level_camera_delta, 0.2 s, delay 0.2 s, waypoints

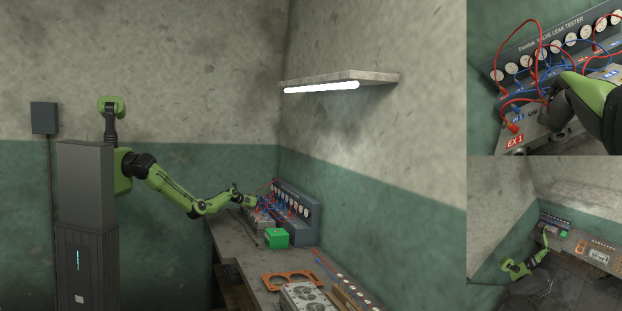R 154 608 1840, 23 55 80, 96 0 -27, 1, tips 18 35 106, 19 57 109, 6 46 63, -11 43 56. Base. Camera 1513, 1 16 99, 100 -5 0

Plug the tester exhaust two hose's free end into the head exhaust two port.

R500502499501501500499t503525482i506474479m500500500r500500499 B500500500
